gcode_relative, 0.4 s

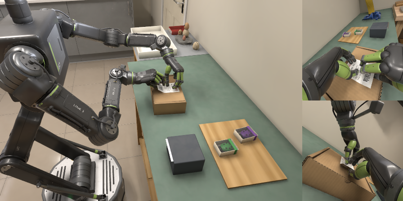R 515 28 934, 68 -5 -73, 73 -3 68, 16, tips 15 30 124, 24 60 125, 6 61 125, -10 40 62, -21 39 58. L 570 23 927, -23 -34 -91, -66 74 -11, 24, tips 17 -27 124, 24 -66 125, 6 -66 125, -10 -40 66, -21 -39 59. Base. Camera 323 -775 1516, 14 76 -64, 98 -18 0

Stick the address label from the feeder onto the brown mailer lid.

T1 G91 G1 X0.0 Y0.0 Z0.0 A0.0 B0.0 C0.0 S14.1
T1 M100 (thumb) 0.6 1.0 0.8
T1 M100 (ring) 0.1 0.2 2.3
T1 M100 (little) -0.4 0.1 1.1
T2 G91 G1 X0.0 Y0.0 Z0.0 A0.0 B0.0 C0.0 S24.1
T2 M100 (thumb) -2.4 -0.8 0.1
T2 M100 (middle) 0.3 -1.4 0.1
